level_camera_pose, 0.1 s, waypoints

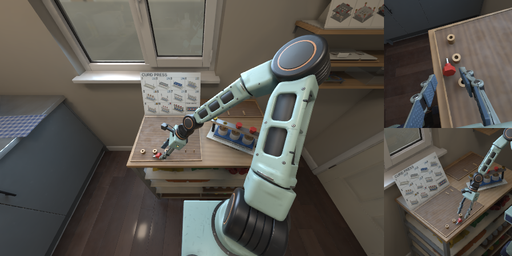R -154 609 358, -57 82 -1, -2 0 100, 56. Base. Camera 1561, 0 76 65, 100 0 0
R462652340443582499498500600056 B500500500

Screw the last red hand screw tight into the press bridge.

R460655340443582499498500600056 B501500500
